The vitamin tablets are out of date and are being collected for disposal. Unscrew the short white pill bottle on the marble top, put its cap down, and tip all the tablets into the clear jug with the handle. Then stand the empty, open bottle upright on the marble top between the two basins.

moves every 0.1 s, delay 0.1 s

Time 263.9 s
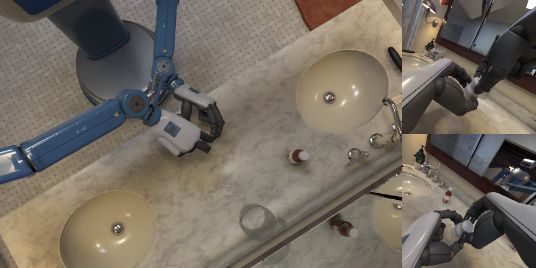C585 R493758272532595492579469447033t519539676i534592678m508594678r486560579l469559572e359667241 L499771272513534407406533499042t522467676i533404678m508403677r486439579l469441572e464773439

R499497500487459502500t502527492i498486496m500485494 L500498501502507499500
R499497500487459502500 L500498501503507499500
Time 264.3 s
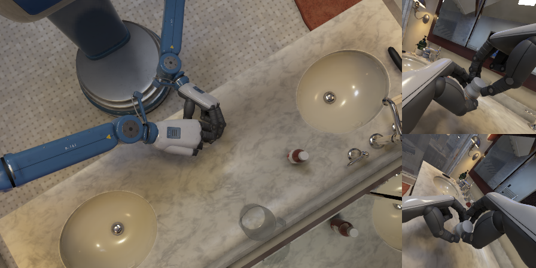C585 R493758272532594492595468507033t519538676i535592677m509594678r486561579l469559572e356652240 L499770272504536407406534509042t522467676i533404678m508403677r486439579l469441572e473769442

R500496500487459503500t503528492i497487496 L501498501502507499500
R500497500487459503500e530481513 L500499500503507499500
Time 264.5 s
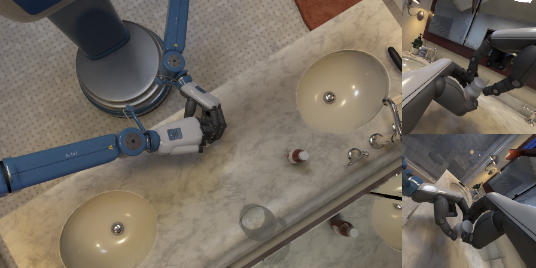C585 R493758272533594492588472537033t519538676i535592677m509594677r486561579l469559572e358646242 L499770272500538407407534514042t521467676i533404678m508403677r486439579l469441572e477768444

R501497500487459503500 L500499500503507499500
R500497501487459503500e529502511 L500500500502507499500
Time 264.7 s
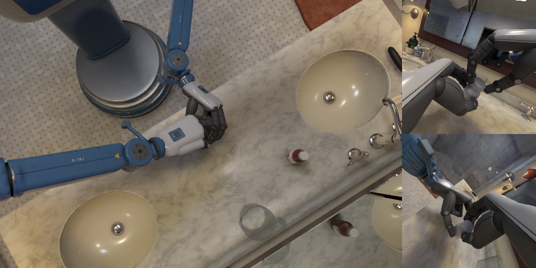C585 R493758272534594493574478564033t520538676i534592677m509594677r486561579l469559572e364641244 L499770272496539408408534519042t521467676i533404678m508403677r486439579l469441572e482766444

R501495501486459503500e528516508 L500498500502507500500
R500496501486459504500e524528506 L499499500503507500500
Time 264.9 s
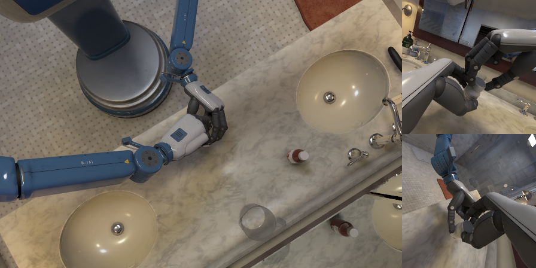C585 R493758272534594494552487584034t521538676i534592678m509593677r486561579l469559572e369640246 L499770272492541409409534524042t521467676i533404678m508403677r486439579l469441572e486764445

R499497500486460504500e528527509 L499499499503507499500
R499498500486460504500 L500499499502507499500
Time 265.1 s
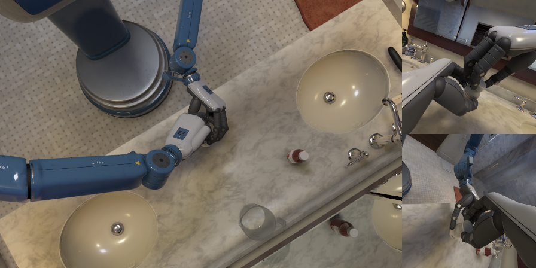C585 R493758272534594494525498597034t521538676i534592678m509593677r486561579l469559572e374645247 L499770272487542410410533529042t521467676i533404678m508403677r486439579l469441572e491760446

R501497501486460503500e539512519 L501499499502507499500
R501496502485459503500e539509521 L501498500503507499500
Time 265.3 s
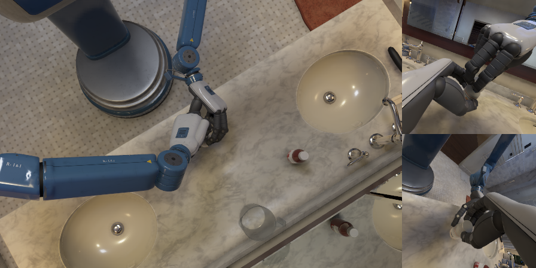C585 R492758272534594494496508600034t521538676i534592678m509593677r486561579l469559572e379648249 L499770271483544412412533534042t521467676i533404678m508403677r486439579l469441572e495758446

R500497502485460504500e537505523 L500499501503507499500
R500496502485460504500 L500498500502507499500
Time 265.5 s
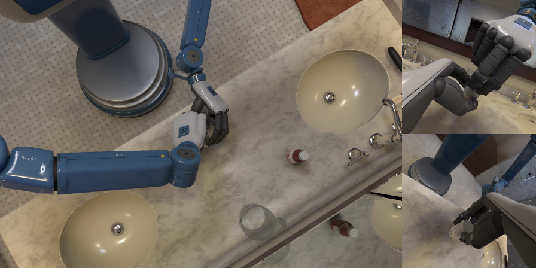C585 R492758272534594495467517593034t521538676i534592678m509593677r486561579l469559572e386649253 L499770271479546413414533538042t521467676i533404678m508403677r486439579l469441572e500755446

R500497502485460504500e531505522 L499499500502507500500
R500497502484459503500e522516515 L500499500503507500500
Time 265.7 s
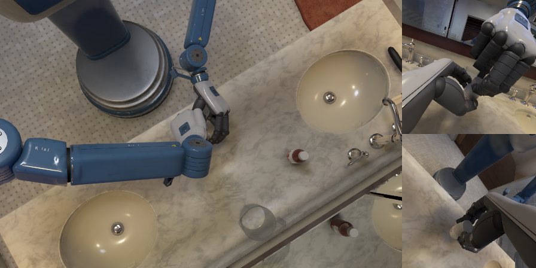C585 R493758272533594495441525577034t521538676i534592678m509593677r486561579l469559572e392648257 L499770271475547415416533543042t521467676i533404678m508403677r486439579l469441572e505752446

R499498502485461503500e516524510 L500499500503507499500
R500499501487469502500e511522507 L500497499502506499500
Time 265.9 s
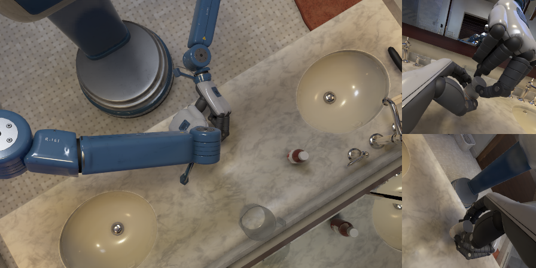C585 R493758272533594495421530553034t521538676i534592678m509593677r486561579l469559572e396650259 L499771272471548417418532547042t520467676i533404678m508403677r486439579l469441572e509748446

R500498501491479502500e509517506 L499498500501504499500
R499496502495489501500e504513503 L499497501501502500500
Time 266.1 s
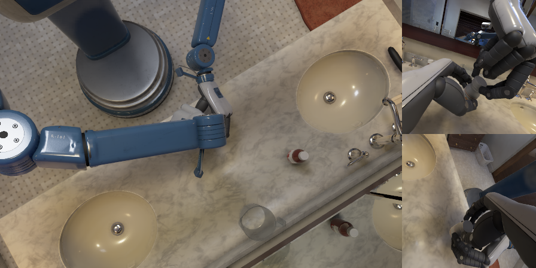C585 R492758272533594495410533530034t521538676i534592678m509594677r486561579l469559572e397655260 L499771271468550419420532551042t520467676i533404678m508403677r486439579l469441572e513745446

R498495503e501511501
R498495502
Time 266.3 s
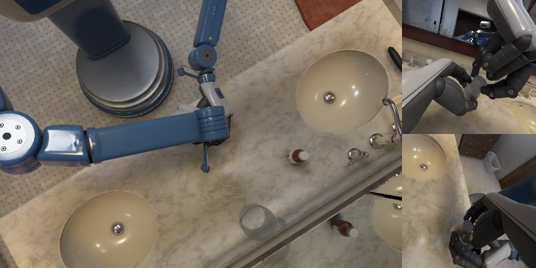C585 R492757272532594495408533519034t521538676i534592677m509594677r486561579l469559572e398656260 L499771271467550420421532553042t520467676i533404678m508403677r486439579l469441572e514744445

Rt502525493i497487497m500487496 L499498500
Rt502519495i498490497m500490496r500501499
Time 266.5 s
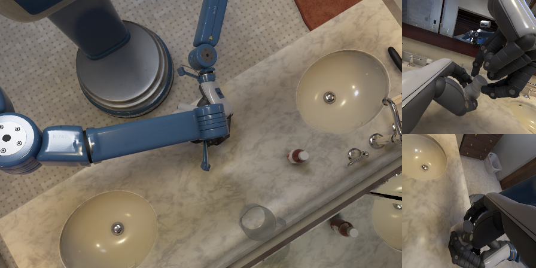C585 R492756272532594495408533519034t521538676i534592678m509594677r486561579l469559572e397657260 L499770272466550420421531553042t520467676i533404678m508403677r486439579l469441572e515743446

hold
Rm500490496
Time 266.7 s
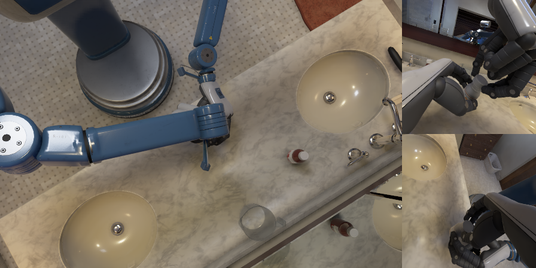C585 R492756272532594494408533519034t521538676i534593678m509594678r486561579l469559572e397657260 L499771272466551421421531553042t520467676i533404678m508403677r486439579l469441572e515743445

hold
L498498500
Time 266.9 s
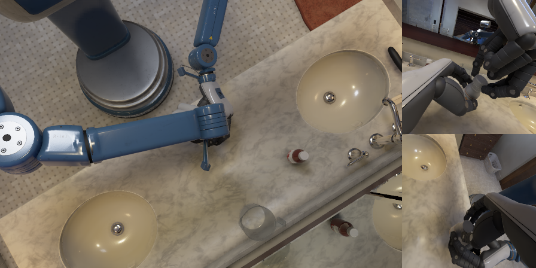C585 R492756272532594494408533519034t521538676i534593678m509593677r486561579l469559572e397657260 L500771271466551421421531553042t520467676i533404678m508403677r486439579l469441572e515743445

L497497500
hold
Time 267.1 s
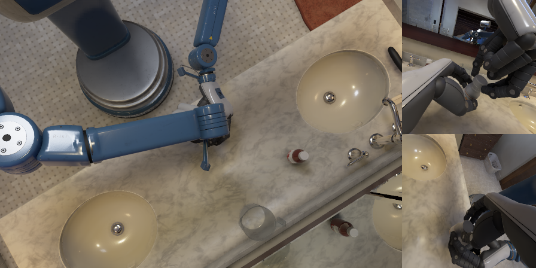C585 R492756272532594494408533520034t521538676i534593677m509593677r486561579l469559572e397657260 L499770271466551421421531553042t520467676i533404678m508403677r486439579l469441572e515743445

hold
hold
R498496501
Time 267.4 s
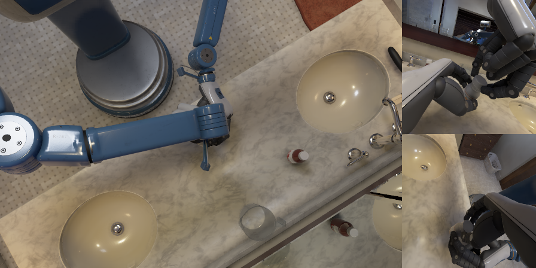C585 R492756272532594494408533520034t521538676i534593678m509594677r486561579l469559572e397657260 L499770271466551421421531553042t520467676i533404678m508403678r486439579l469441572e515743445

R496492501
R493485501
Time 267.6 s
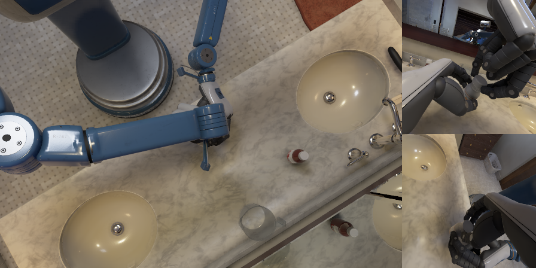C585 R492756272532594494408533520034t521538676i534593678m509594677r486561579l469559572e397657260 L499770271466550421421531553042t520467676i533404678m508403678r486439579l469441572e515743445

R489482500500501500500
R480494497501506503500
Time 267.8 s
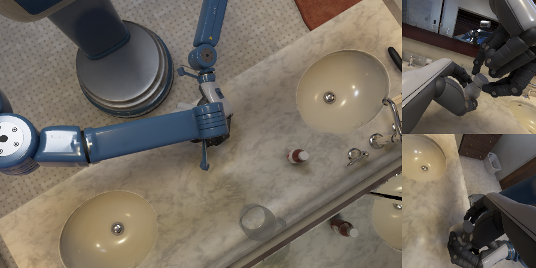C585 R491753272532594494408533519034t521538676i534593677m509593677r486561579l469559572e396656259 L499770271466550421421531553042t520467676i533404678m508403678r486439579l469441572e515743445

R472512493503512506500t501521494i498489497 L499499500
R468529489504516507500t501524494i498487497m500488496 L503499497500499499500
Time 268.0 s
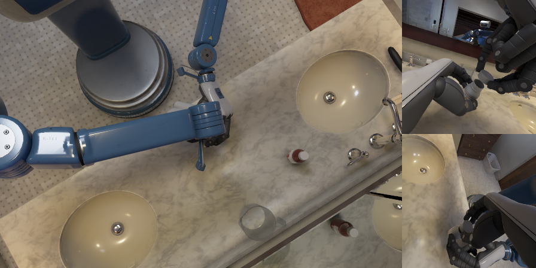C585 R488751272531595493408532522034t521538676i534593677m509593677r486561579l469559572e394654257 L499770271466550420421531553042t520467676i533404678m508403678r486439579l469441572e515743445

R468538487505517508500t502527492i497486496m500487495 L509498492501498498500t503469492m500515495
R468543487505517508500t502528492i497485496m500486495 L517496484501496497500e508500480
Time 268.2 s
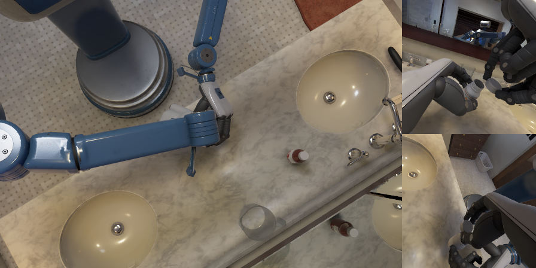C585 R481757270526596493410527534034t521538676i534593678m509593677r486561579l469559572e391658255 L500770271467551420421532553042t520467676i533404678m508403678r486439579l469441572e515744445

R468543487505517508500 L525495477502494496500e509500473
R469543487504517508500 L532495472503491495500e507501466
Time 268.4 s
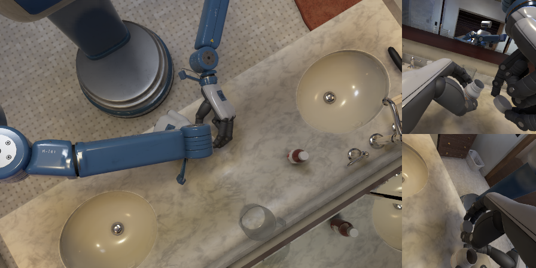C585 R475766267519598494413520545034t521538676i534593678m509593677r486561579l469559572e388664254 L503770268470552420420533551042t520467676i533404678m509403678r486439579l469441572e516744442

R469542487504517508500 L537494468503490494500e505501461
R470545488504517508500 L539494467504490494500e504502458
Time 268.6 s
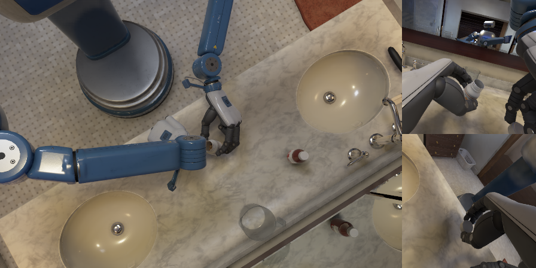C585 R468775265513599495418513556034t521538676i534592678m509593677r486561579l469559572e386671253 L510770262476554419419534547043t520467676i533404678m509403678r486439579l469441572e517744436

R474545490504516507500 L539495466504490494500e502503456
R484542494503512505500 L539494466503489493500e500502455
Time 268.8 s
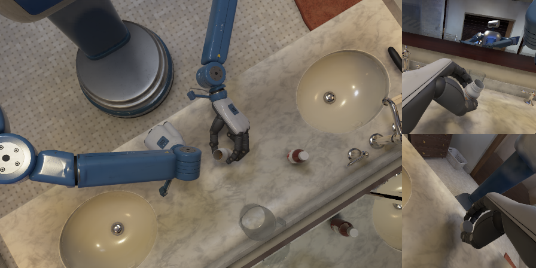C585 R462784262506600497425507566034t521538676i534592678m509593677r486561579l469559572e384678252 L519769255484557419417536542043t520467676i533404678m509403678r486439579l469441572e518744428

R493537498501507503500 L539494465503489493500e498502453
R498529500 L540493466503489493500e496501451
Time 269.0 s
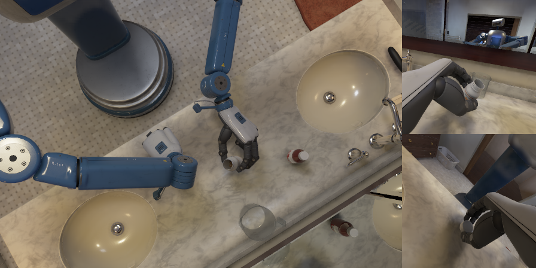C585 R458794261501600499432501573034t521538676i534592678m509593677r486561579l469559572e383685254 L528769247492559420416539537043t520467676i533404678m509403678r486439579l469441572e518744419

R499521501 L539494466503489494500e494500450
R499512501 L539494466503489494500e492498448
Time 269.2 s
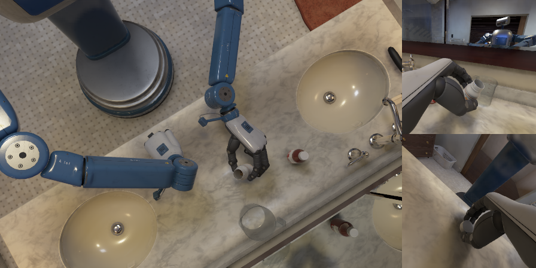C585 R458801261500600500434500575034t521538676i534592678m509593677r486561579l469559572e385689256 L537768240500561421415542532043t520467676i533404678m509403678r486439579l469441572e518744410

R498506501t501525493i498487496m500488496 L538494465504489493500e491497446
R498502500t501519495i498490497m500491497 L539494465504489493500e489494444
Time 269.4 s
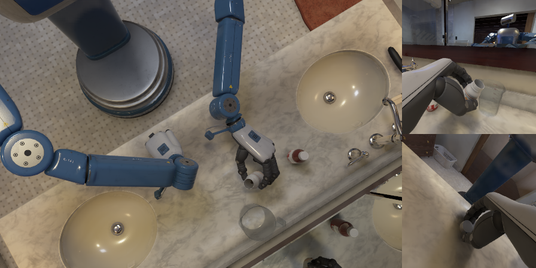C585 R458804261500600499434500575034t521538676i534592678m509593677r486561579l469559572e386691257 L545767233508563422415544527043t520467676i533404678m509403678r486439579l469441572e517744401

Rt501522494i498488496m500489496 L538494465503489493500e488492444
R498501500500500500500t502525493i498487496m500488496 L535494469503490494500t504469491e487489446
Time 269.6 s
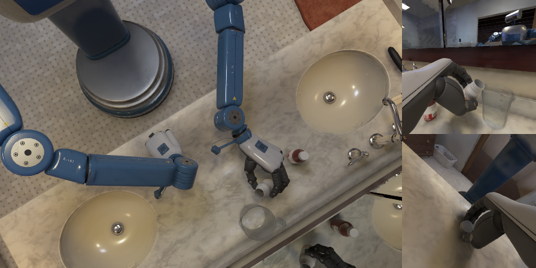C585 R458804261500600499434501575034t521538676i534592678m509593677r486561579l469559572e386691257 L554767225516564425415547523043t520467676i533404678m509403678r486439579l469441572e515742391

Rt502528492i498485496m500486495 L529495473503491495500e487488452
R498501500 L521495481502493496500e489490462
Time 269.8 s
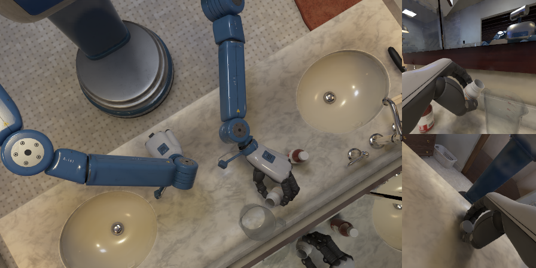C585 R458804261500600499434501575034t521538676i534592677m509593677r486561579l469559572e386691257 L562766218523565428415550518043t521467676i533404678m509403678r486439579l469441572e513740381

L512497489501495497500e492493474
L505498496
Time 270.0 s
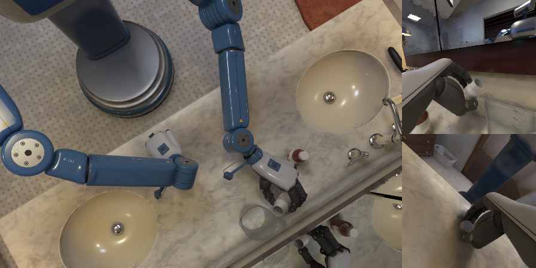C585 R458804261500600499434500575034t521538676i534592678m509593677r486561579l469559572e386691257 L568765214528566430416552515042t522467676i533404678m509403678r486439579l469441572e511738373

hold
L498497501
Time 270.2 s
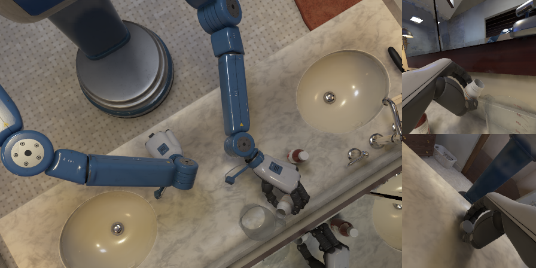C585 R458804261500600499434500575034t521538676i534592678m509593677r486561579l469559572e386691257 L569766212530566431416553513042t522467676i533404678m509403678r486439579l469441572e510737371

hold
hold
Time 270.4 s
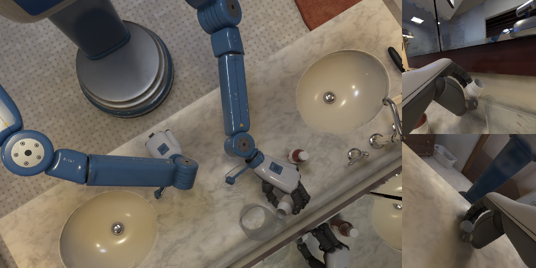C585 R458804261500600499434500575034t521538676i534592678m509593677r486561579l469559572e386691257 L569765213531565431416553513042t522467676i533404678m509403678r486439579l469441572e510737371

Rt501516496i498492498m500492497
Rt500501500i500499500m500499500
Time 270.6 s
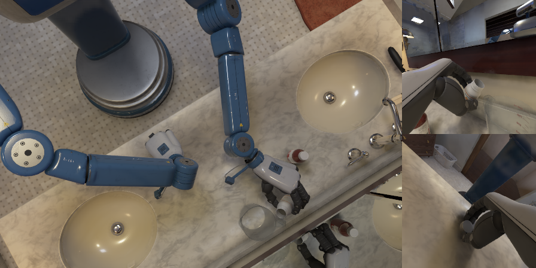C585 R458804261500600499434500575034t521537676i534592678m509593677r486561579l469559572e386691257 L569765212531565431416553513042t522467676i533404678m509403678r486439579l469441572e510737371

Rt500499500i500501500m500501500
hold
Rt500499500i500501500m500501500
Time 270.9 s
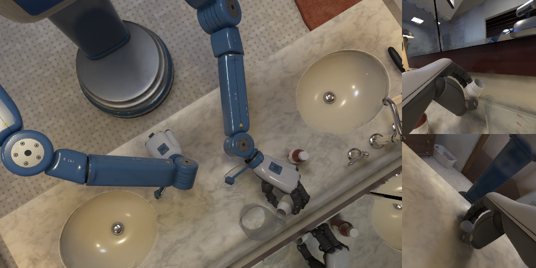C585 R458804261500600499434500575036t521536676i534593678m509594678r486561579l469559572e386691257 L569765212531565431416553513042t522467676i533404678m509403678r486439579l469441572e510737371

Ri500502500m500501500
Rt500496500i500506500m500505500
Rt501494500i500509500m500507500r500498506l501498505
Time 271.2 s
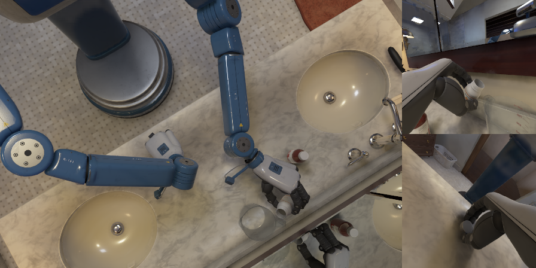C585 R458804261500600499434501575037t521536676i534593677m509595677r486561579l469559572e386691257 L569765212531565431416553513042t522467676i533404678m509403678r486439579l469441572e510737371

Rt501493500i499509500m500508500r500498505l500498505
Ri499508501m500506501r500497510l501497508
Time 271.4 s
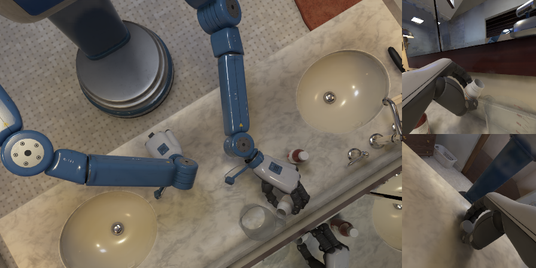C585 R458804261500600499434501575042t521535676i534597677m509598677r486561580l469559573e386691257 L569765212531565431416553513042t522467676i533404678m509403678r486439579l469441572e510737371

R499499501t501493501i499509501m500507501r500499506l500499505 L498497500500500498500
R499495501t500490501i500512501m500510501r500500505l500500504 L497496499502500496500
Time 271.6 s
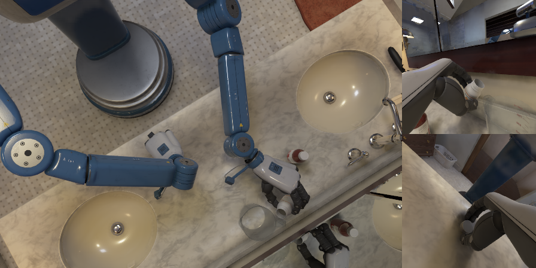C585 R458804260500600499434501575049t521531676i533601677m509602677r486559585l469557577e386691257 L569765212531565431416553513042t522467676i533404678m509403678r486439579l469441572e510737371

R498488501t500491500i500515500m501513500r500500503l501500502 L494494498505499492500
R498478501t500492500m500511500r500500503l501500502 L492491497509499488500
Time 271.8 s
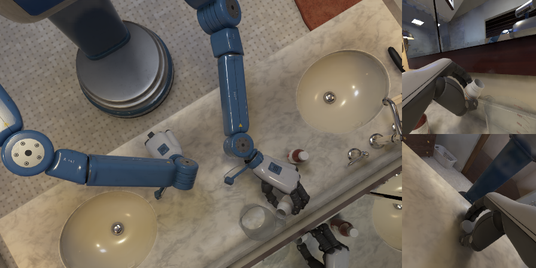C585 R458804261500600499434500575060t522526677i533608678m509607678r486558589l469556581e386691257 L569765212532565432418555514042t522467676i533404678m509403677r486439579l469441572e510737371

R497468500500501499500t500495500i500504500m500505500l501500502 L489491496511499485500
R494461499499502497500i501499500r500499502l500500502 L489491495512499484500
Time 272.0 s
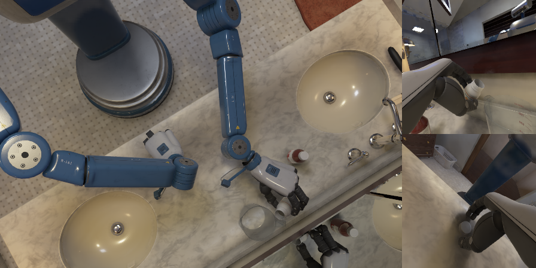C585 R458800261500600499434501575074t521520677i533616678m509615678r486558591l469556582e384689255 L568764212538566436422561516042t522467676i533404678m509403677r486439579l469441572e510737369

R487456497497505495500m500499500r500499502 L489492495512499484500
R479455495496508492500m500499500l501499501 L490491494511499484500e496490482
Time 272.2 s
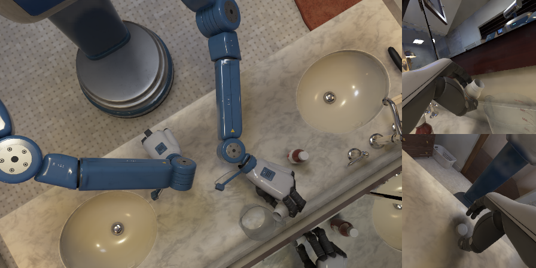C585 R457792260502600498435503576077t521518677i533616678m509617678r486558592l469556583e381683252 L567763211546567442429568521042t522467676i533404678m509403677r486439579l469441572e509736367

R473457493494510490500l501499501 L489493495511500484500e496490482
R469461492494511489500 L489493495511500484500e495491483
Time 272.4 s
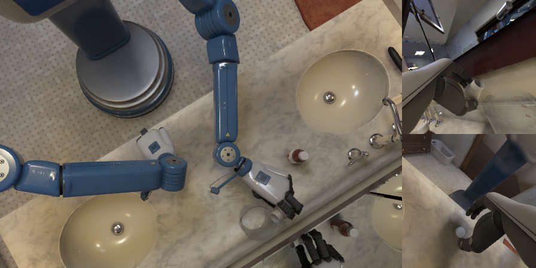C585 R454783259507600494439509579077t521517677i534615678m509616678r486557594l469556584e371676246 L565761210554565448437573526042t522467676i533404678m509403677r486439579l469441572e508734364

R469464492494511488500 L489494495511500484500
R469466492494511488500e440474486 L490495495511500484500e493496487
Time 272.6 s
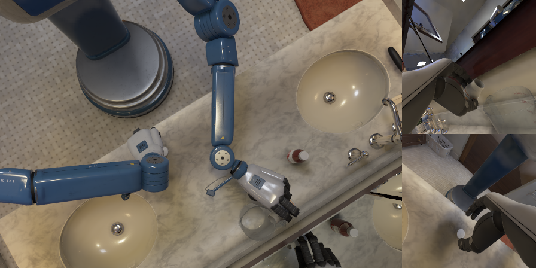C585 R449775257514598487446518582077t521517677i534615678m509616678r486557594l470555585e358669241 L564760209562563453446578532042t522467676i533404678m509403677r486439579l469441572e508733362

R471468493494510489500 L490496495511501484500e493494483
R474471494495510490500 L491496495511500484500e492492483
